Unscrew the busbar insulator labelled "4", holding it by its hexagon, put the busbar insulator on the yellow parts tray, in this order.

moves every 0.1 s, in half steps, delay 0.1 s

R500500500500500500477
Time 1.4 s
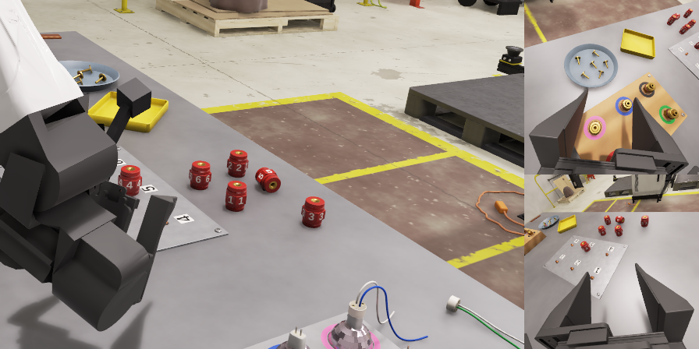C523 R477579423531543585593504464075 L392581581577563492489501401075

R498498509495492496500
R495492525489482491500
R492494540480466483500
R488502555472452477500
R484510565468442473500
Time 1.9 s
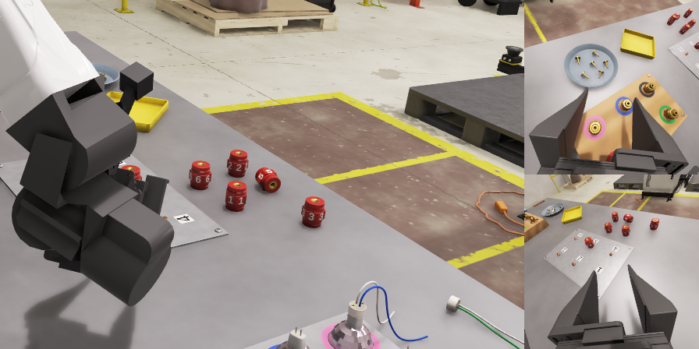C523 R476578430518550584598491484052 L392581581577563492489501401075

R482514571465438473500
R482514571465438473500
R482514568465440473500
R483514567464440475500
R483516567464438475500
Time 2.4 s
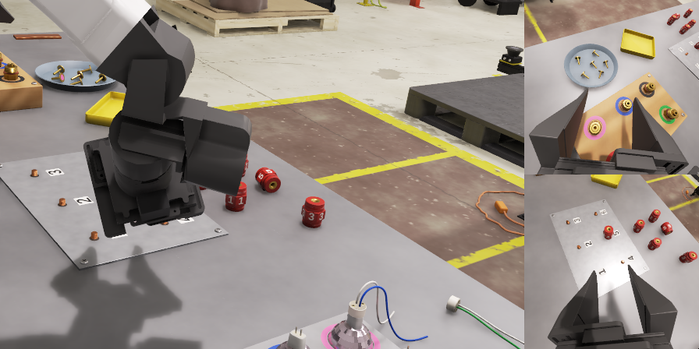C523 R472581448493573568587471539052 L392581581577563492489501401075

R486516566465438473500
R483514564465438473500
R484514565464438472500
R486516564465438473500
R487518562465438473500
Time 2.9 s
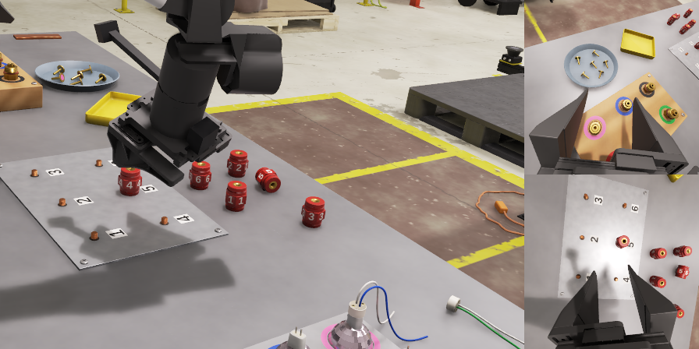C523 R469585465485592538547473584052 L392581581577563492489501401075

R487520562462438473500
R486520557464442475500
R489520553468446476500
R492520543474456481500
R493516533480466486500
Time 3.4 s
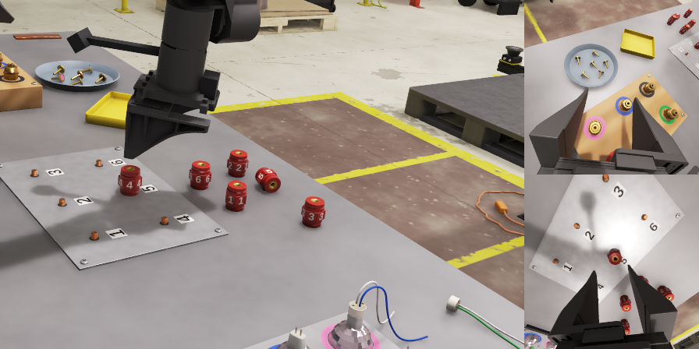C523 R467590479497600506500494600052 L392581581577563492489501401075

R493510520488478492500
R498504509493488496500
hold
R500502500
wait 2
R499516492500500500492
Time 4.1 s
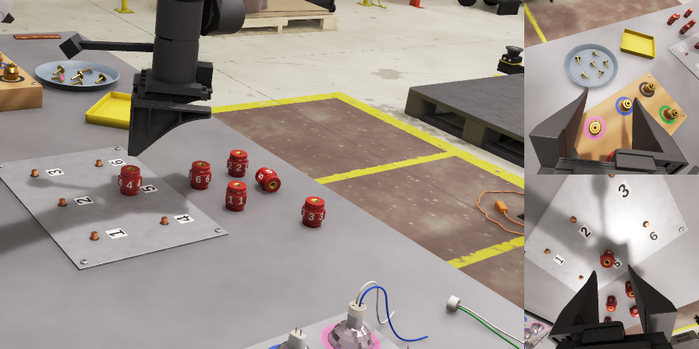C523 R467591482500600501490499599052 L392581581577563492489501401075

R499530489501500498500
R496544486503500500500
R501546490504500498500
R502542494505500497500
R501534498
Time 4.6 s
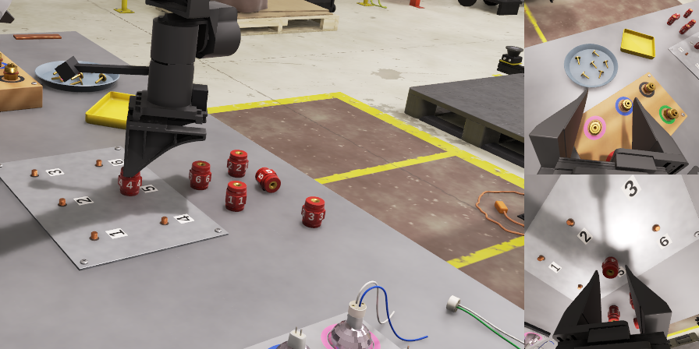C523 R466600479500600502490498599044 L392581581577563492489501401075

R502524501
R502516501503500500476
hold
R498506499
hold
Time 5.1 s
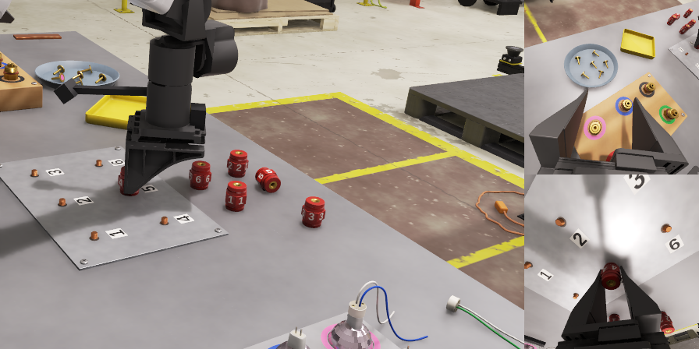C523 R467604479502600504490496599027 L392581581577563492489501401075

hold
hold
R499504502500470500490
R499504502500436500500
R502504501500402497500
R502504501500384497500
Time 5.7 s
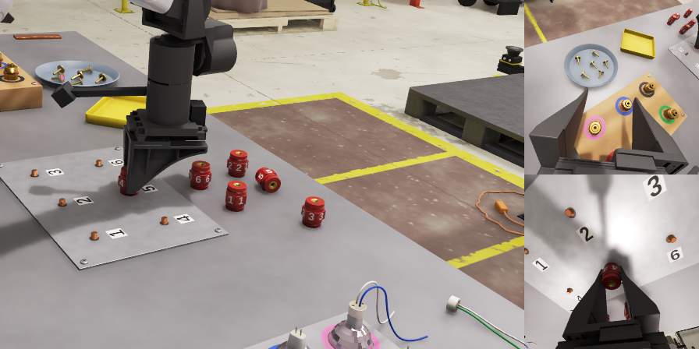C523 R466605479501600504456497590027 L392581581577563492489501401075

R504502501500372497500
R504502501500372497500
R504500501501374496500
R503500503501374496500
R502500501501374496500
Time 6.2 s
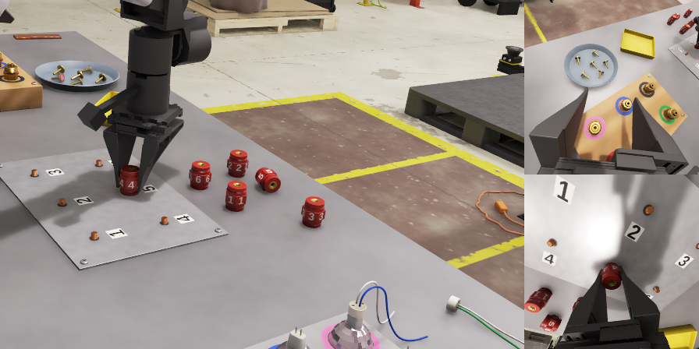C523 R466604480501600504400500504027 L392581581577563492489501401075

R502500501501374496500
R500500503503376497500
R497500503501382498500
R499500502501406498500
R499500502501432498500
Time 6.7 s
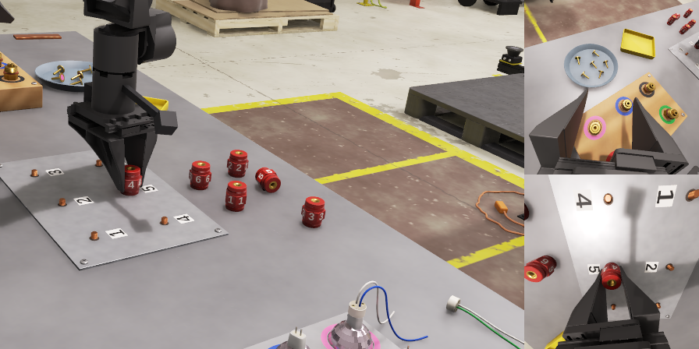C523 R466604480501600504436503424027 L392581581577563492489501401075

R499502502502460501500
R499502502
hold
hold
R499502502502496501521
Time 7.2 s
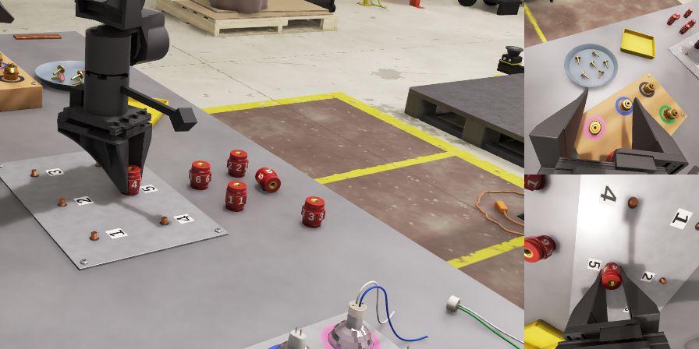C523 R466604479501600504454504411027 L392581581577563492489501401075

hold
hold
hold
R497500503503516503500
R497498503502548504500
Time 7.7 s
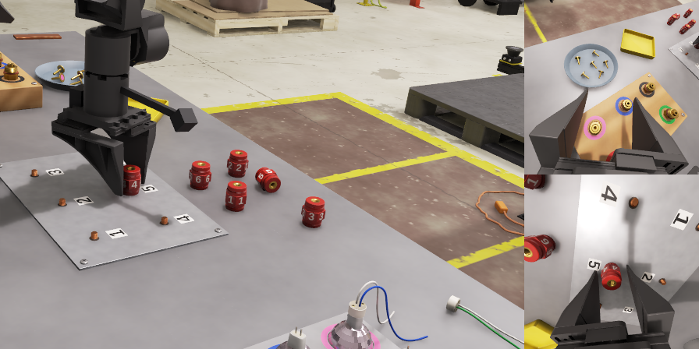C523 R466604479500600504452503412048 L392581581577563492489501401075

R500498506502582504500
R500498506502608504500
R499496504502624507500
R499496502502628507500
R502496501500630506500
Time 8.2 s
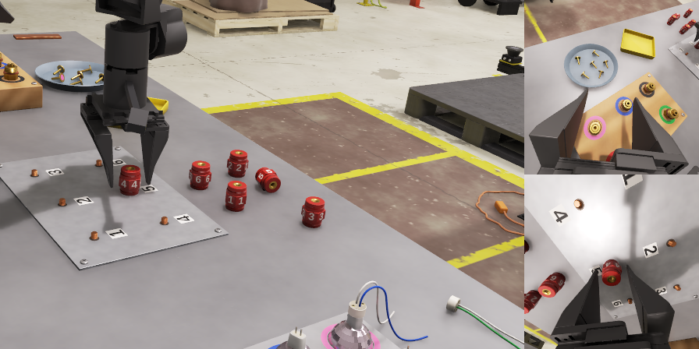C523 R466603480501600505404502472048 L392581581577563492489501401075

R500498500500630506500
R500500500500630506500
R501500498500630506500
R503500497502630507500
R504502498502630507500
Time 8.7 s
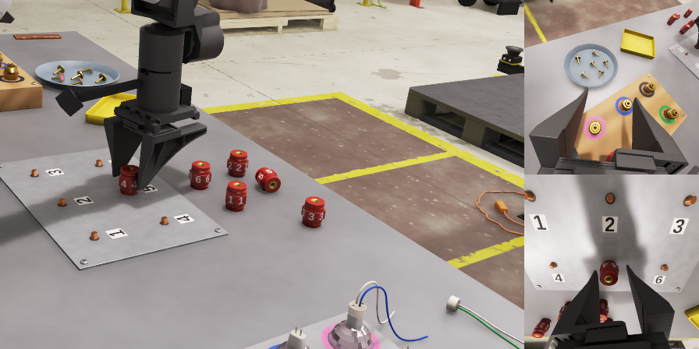C523 R466603480502600505442497581048 L392581581577563492489501401075

R501500496500628506500
R501496498500624506500
R501492498502610504500
R503494500502586501500
R503496500503552500500
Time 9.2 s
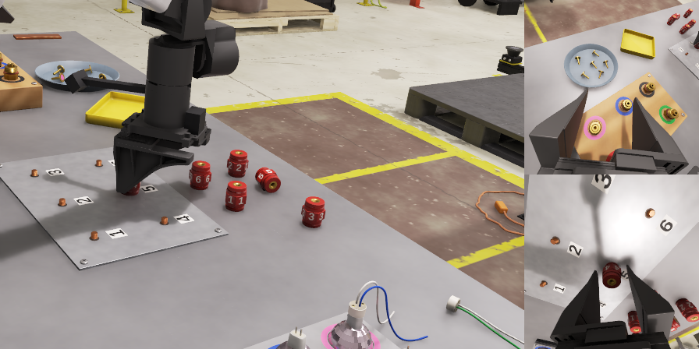C523 R466603479501600503534496594048 L392581581577563492489501401075

R503498500503524500500
hold
hold
R502498501501502498500
hold
hold
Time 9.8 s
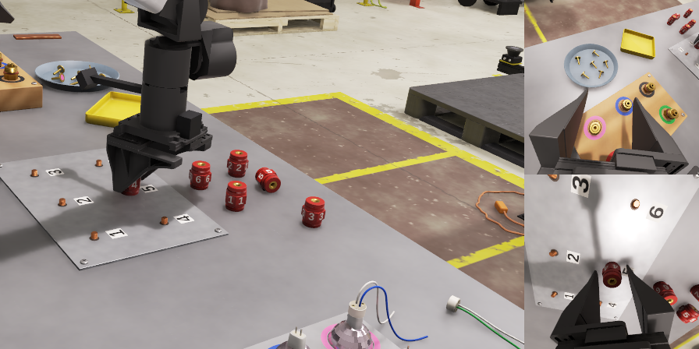C523 R466603479501600504544496590048 L392581581577563492489501401075

R502496501501502498472
R502496501
hold
hold
R502496501501476498500
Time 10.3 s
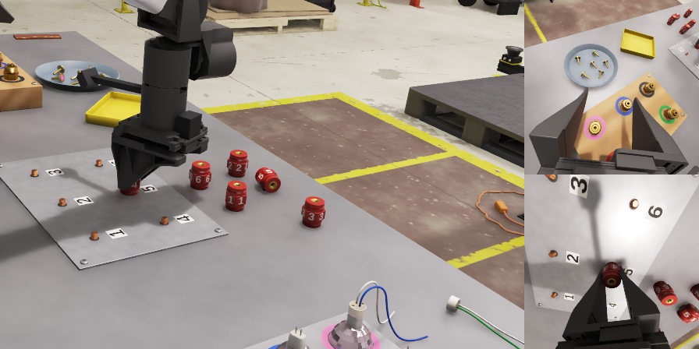C523 R467603479501600504544496590027 L392581581577563492489501401075

R502498501500432497500
R504500501500396494490
R506500502500376494500
R505500504501372496500
R503502505501370496500
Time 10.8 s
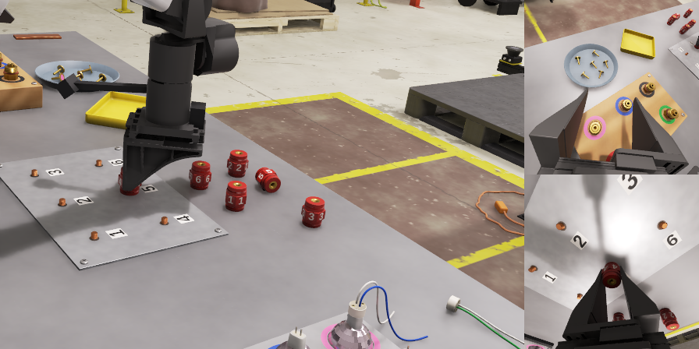C523 R466603479501600503485497599027 L392581581577563492489501401075

R503502505502372494500
R503502505502370494500
R502502507501370496500
R499504507501370496500
R499504507502370494500
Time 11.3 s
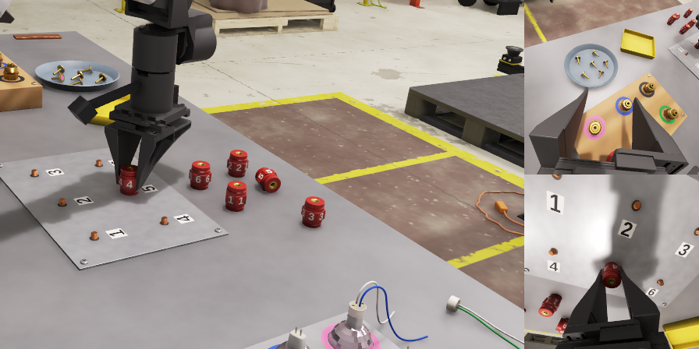C523 R466603479501600503402500519027 L392581581577563492489501401075

R496504507503370497500
R495502506503370497500
R496502505503366497500
R493502505503384497500
R493504505501412498500
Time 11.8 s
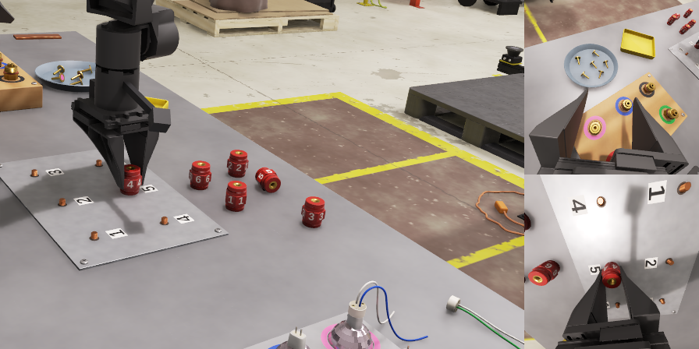C523 R466603480501600504439504421027 L392581581577563492489501401075

R492504504500444500519
hold
R490504502502490504500
hold
R495502503502522504500
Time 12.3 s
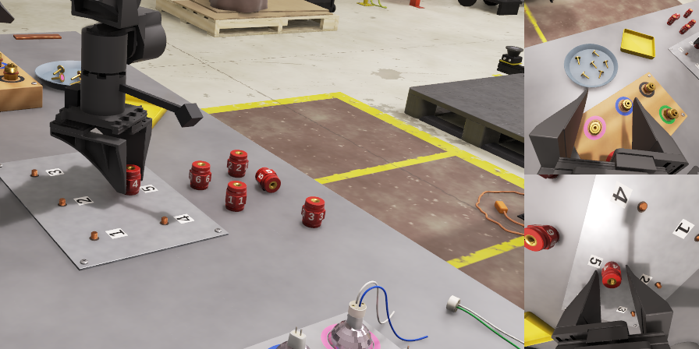C523 R466604480501600504468504405046 L392581581577563492489501401075

R497500503502566504500
R500500506502604504500
R500502506500620506500
R499504504501624508500
R503504500501630508500
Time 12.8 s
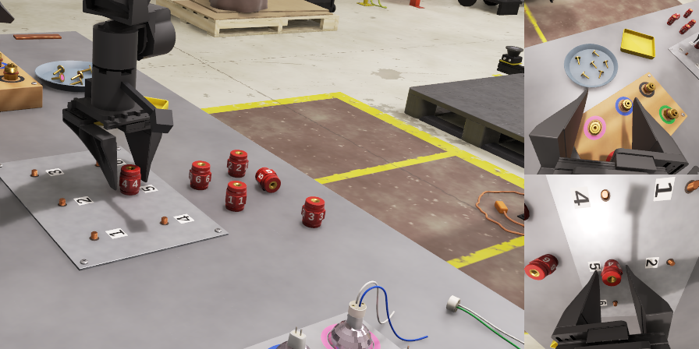C523 R466604480501600505414503449046 L392581581577563492489501401075

R505502497499632507500
R503500497499628507500
R501500498500630506500
R503500500500630506500
R503500497499630507500
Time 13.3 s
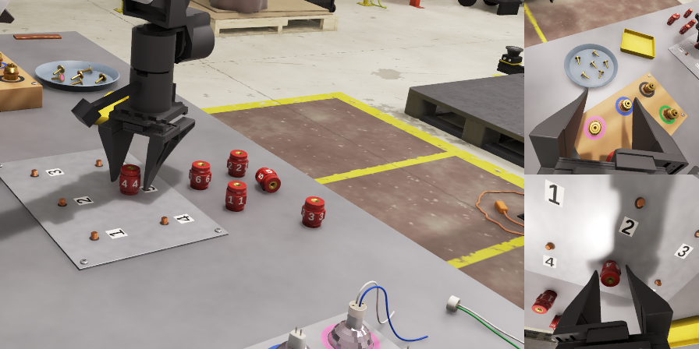C523 R466604480501600505411499546046 L392581581577563492489501401075

R504500498500630506500
R503500497500630506500
R500498494502630507500
R504494495502616504500
R504494498502588501500
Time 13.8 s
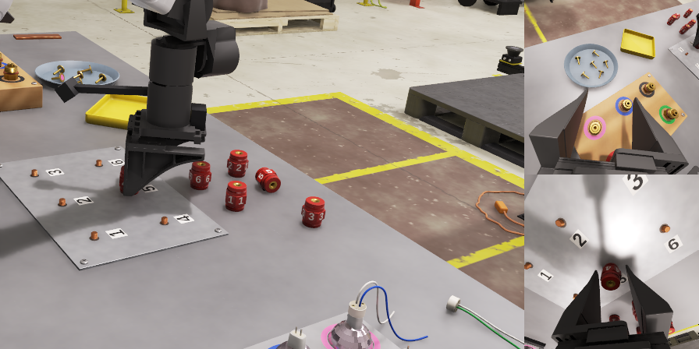C523 R467604479501600504513496599046 L392581581577563492489501401075

R503494500502552501474
R501498498502524501500
R503498500501508498500
hold
R503498500500478497500
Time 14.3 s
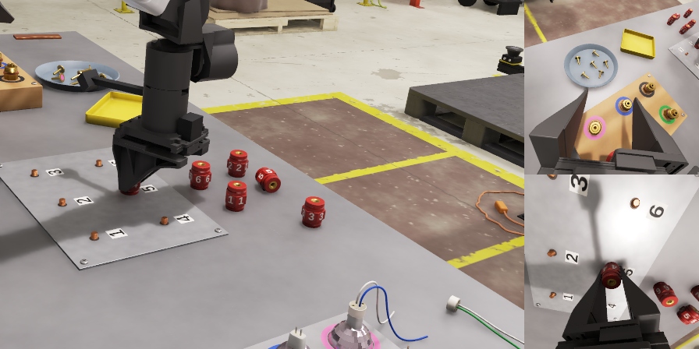C523 R467603479501600504544496590027 L392581581577563492489501401075

R501500498500434497500
R503500500500396494490
R504500498501378493500
R503500500501372493500
R503500503498370493500
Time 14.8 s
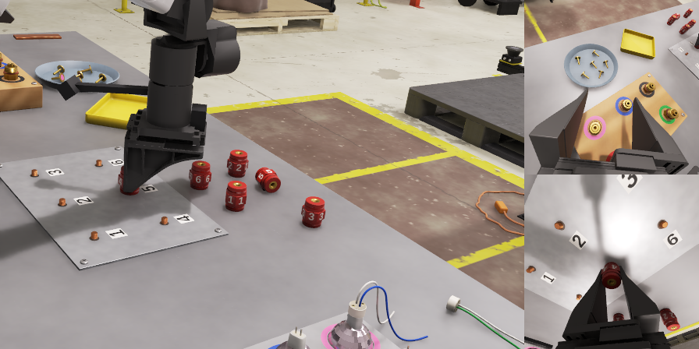C523 R466604479501600505475495597027 L392581581577563492489501401075

R503500503498368493500
R502500504500368494500
R500500506501370493500
R499500504501370493500
R496500505501368493500
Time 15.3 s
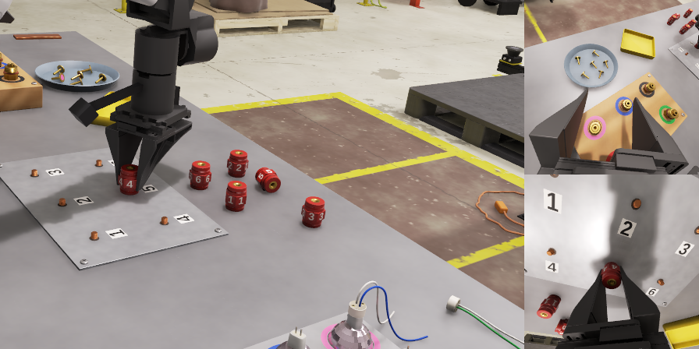C523 R466604480500600504402499520027 L392581581577563492489501401075

R497498503501368493500
R496498505500372494500
R495498503500370494500
R495498503501384496500
R495498503503414497500
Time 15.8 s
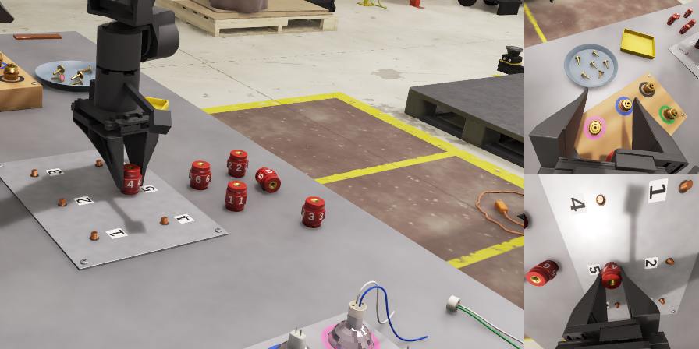C523 R466603480501600504440504420027 L392581581577563492489501401075

R495498503501446498519
hold
hold
hold
R495498503503522503500
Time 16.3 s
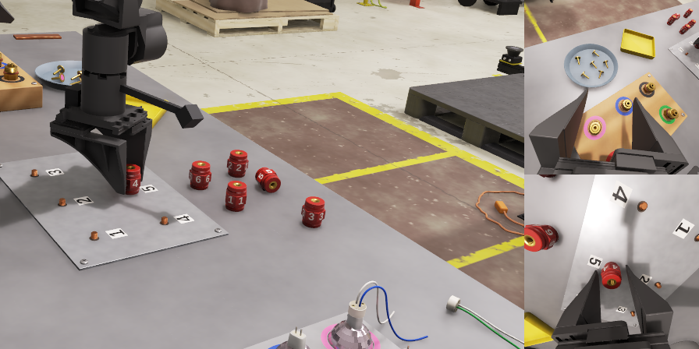C523 R466604480501600504467504406046 L392581581577563492489501401075

R496498505503564503500
R500500506502602504500
R500502506502620507500
R499504502501626508500
R501502498499630507500
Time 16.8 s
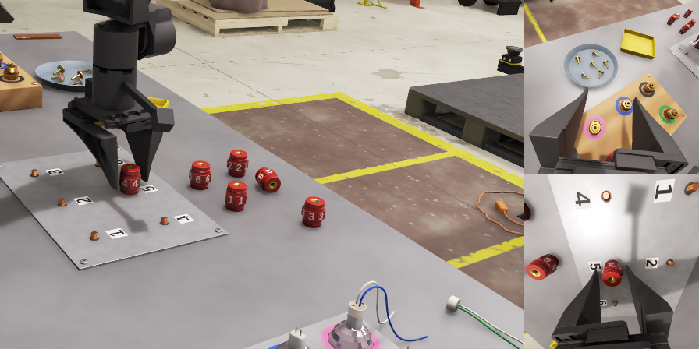C523 R466603480501600505414503449046 L392581581577563492489501401075

R504502498499632507500
R503500500500630506500
R503500497500630506500
R503502497500630506500
R503502497500630506500
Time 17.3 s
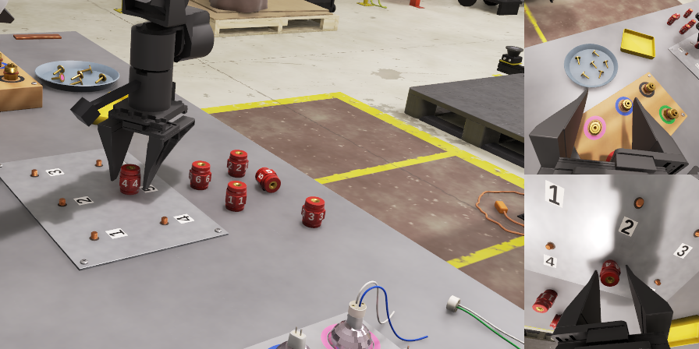C523 R466603480501600505417498556046 L392581581577563492489501401075

R503500497501628508500
R501500496501628508500
R504496495500630506500
R503494497503616503500
R503494500503586503500
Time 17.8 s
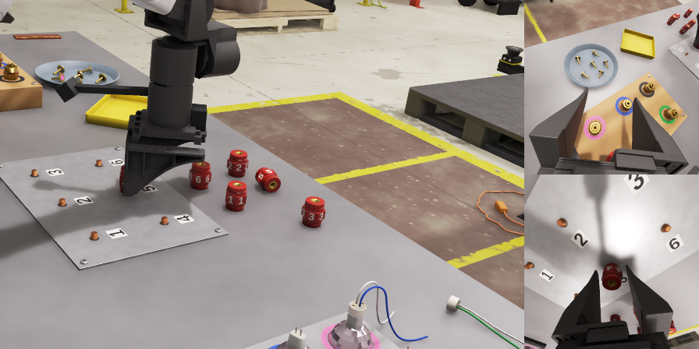C523 R467604479500600504513496599046 L392581581577563492489501401075

R503496500502552501474
R503498503501526498500
R500498500501508498500
hold
hold
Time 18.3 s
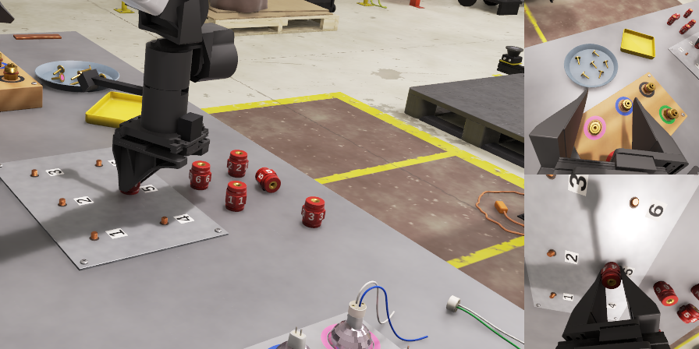C523 R467603479501600505544495590027 L392581581577563492489501401075

hold
R500498500500456497490
R500498500500410494500
R503498500500380494500
R502498501500372494500
R502500501500370494500
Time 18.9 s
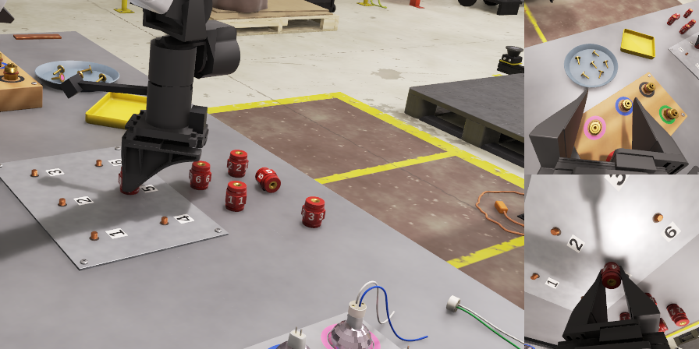C523 R466604480501600505485496599027 L392581581577563492489501401075

R503498503500368494500
R500498503501370493500
R500498503501370493500
R497498503500370494500
R496500502500370494500
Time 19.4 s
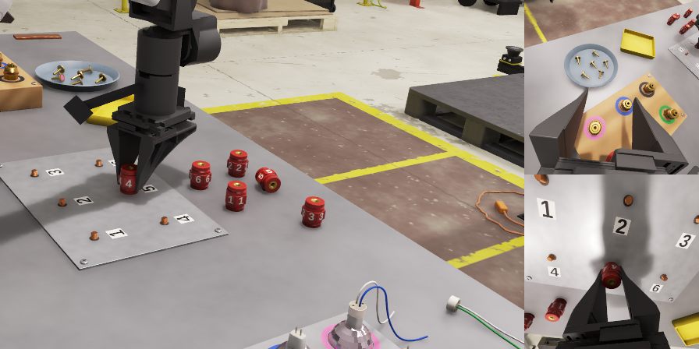C523 R466604480501600504405499530027 L392581581577563492489501401075

R495498503501370496500
R495498503501370496500
R496498502500370494500
R494498500501374496500
R493498502501396496500
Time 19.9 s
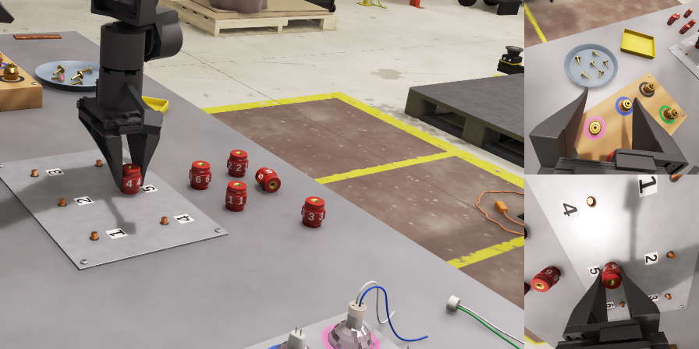C523 R466603480501600504431503428027 L392581581577563492489501401075

R494500500501428498519
R494500500500460500500
hold
R497498503503496500500
R499498502503506500500
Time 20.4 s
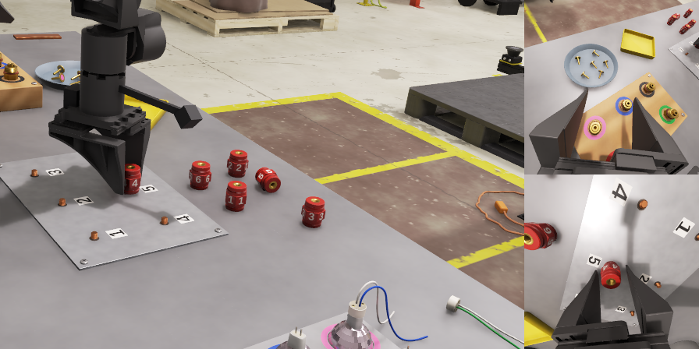C523 R465604480500600504468504405046 L392581581577563492489501401075

R499498502503544503500
R500498503502586504500
R500498506500616506500
R499502504502626507500
R502504501501630508500
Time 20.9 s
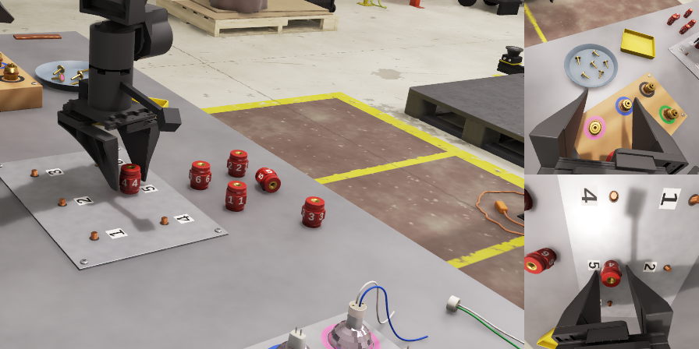C523 R465603480501600505420504440046 L392581581577563492489501401075

R504504498499630507500
R506502500499630507500
R504500498500630506500
R504500498500632506500
R503500497500630506500
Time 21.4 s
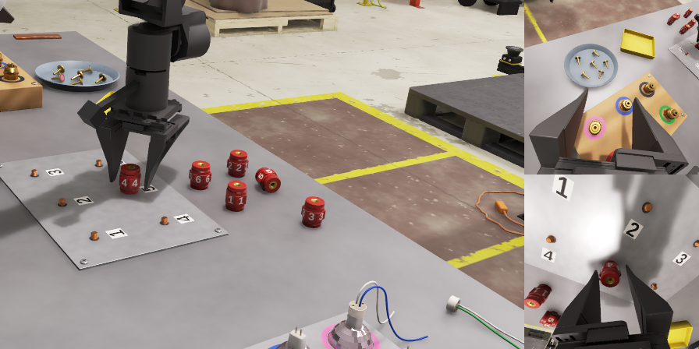C523 R466603480501600505407499536046 L392581581577563492489501401075

R503500497501628508500
R501500496501628508500
R501498496500630506500
R503494497502622504500
R504492498503600503500
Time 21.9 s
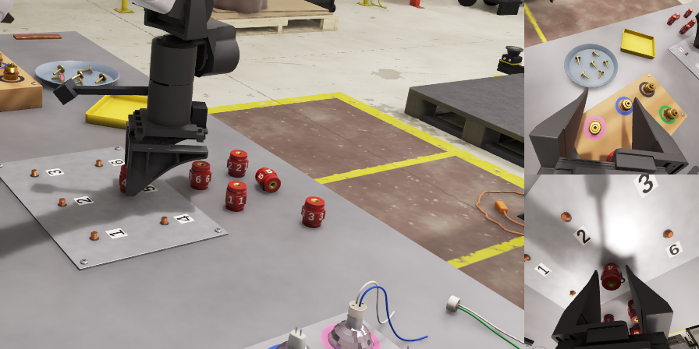C523 R467604479501600504502496600046 L392581581577563492489501401075

R504494498502572501474
R501498498502538501500
R500498500500516500500
hold
R503498497501494498500
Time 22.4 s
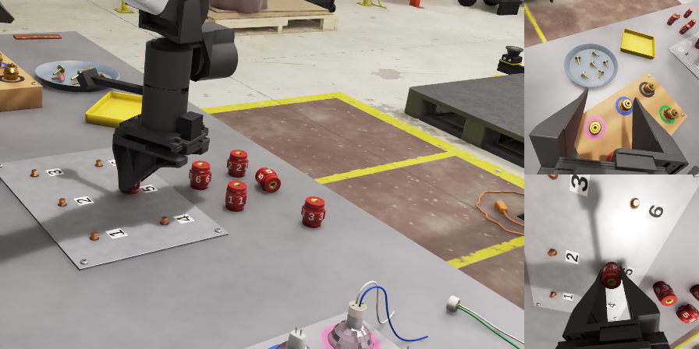C523 R467603479501600504544496590027 L392581581577563492489501401075

R504500498500456497500
R500500500500412494490
R503500500500384494500
R503500500500372494500
R503500500498370493500
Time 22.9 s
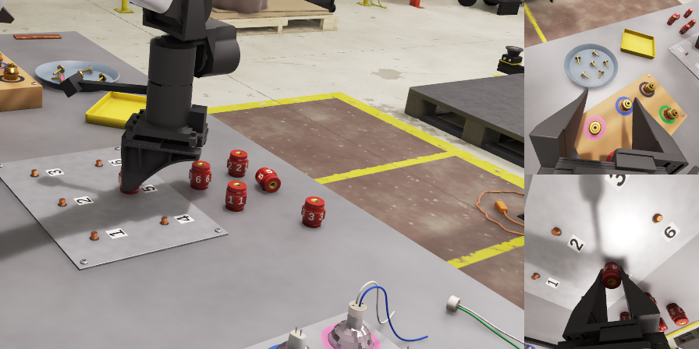C523 R466603480501600505485495599027 L392581581577563492489501401075

R503500503498370493500
R502500504500368494500
R499498504501366493500
R499498504501370493500
R497498503500368494500
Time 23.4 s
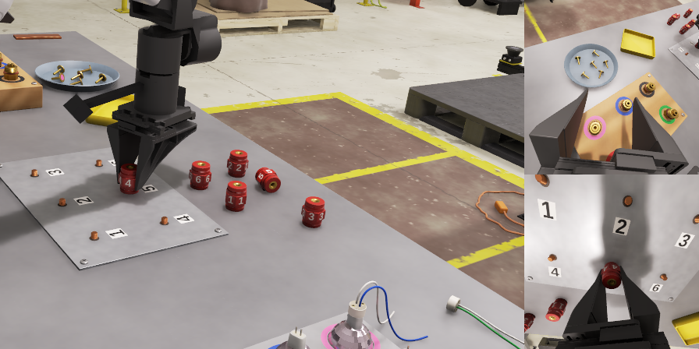C523 R466604480501600505405499530027 L392581581577563492489501401075

R496498505500370494500
R495498503501368493500
R495498503501368496500
R493498502501372496500
R493498502501398496500
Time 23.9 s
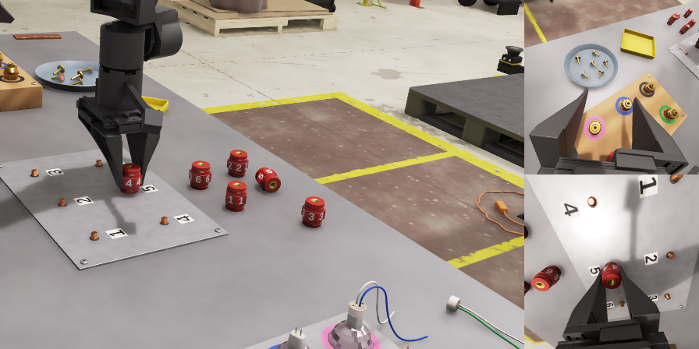C523 R466603480500600504431503428027 L392581581577563492489501401075

R493498502501428498519
R493500502500460500500
hold
R496498502
R497496503503506500500
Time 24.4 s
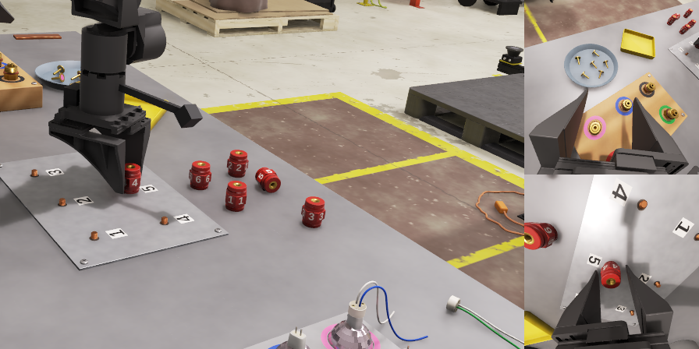C523 R465603480500600504468504405046 L392581581577563492489501401075

R500498503503544503500
R500498503503588505500
R502500507502616504500
R502502504500626506500
R503504500499628507500
